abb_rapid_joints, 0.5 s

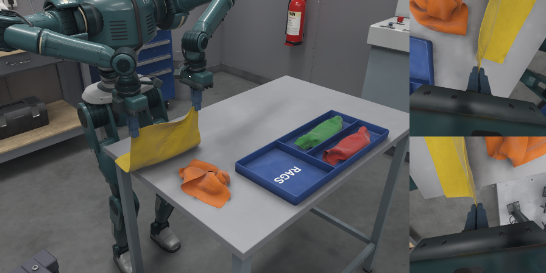R joints 107 49 -117 105 -82 74 -38, 452 -237 156, 0 0 -100, 100 0 0, 2. L joints 110 9 -120 91 -69 64 -18, 448 3 159, 1 -1 -100, -100 0 -1, 2. Torso joints 465. Base. Camera 1282 -706 665, -65 58 -49, 67 74 -2
T_ROB_R: MoveAbsJ [107.1,49.3,-117.2,104.7,-82.2,73.9,-38.3], vmax, fine, tool0;
T_ROB_R: g_MoveTo 1.9;
T_ROB_L: MoveAbsJ [110.2,9.1,-119.7,91.2,-68.9,64.0,-17.6], vmax, fine, tool0;
T_ROB_L: g_MoveTo 1.9;
Set_torso [465.4];
Set_base [0.0,0.0,0.0];

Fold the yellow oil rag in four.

T_ROB_R: MoveAbsJ [102.3,45.6,-117.3,97.5,-83.4,70.7,-41.2], vmax, fine, tool0;
T_ROB_R: g_MoveTo 0.0;
T_ROB_L: MoveAbsJ [105.2,7.2,-121.0,83.8,-70.4,63.1,-21.8], vmax, fine, tool0;
T_ROB_L: g_MoveTo 0.0;
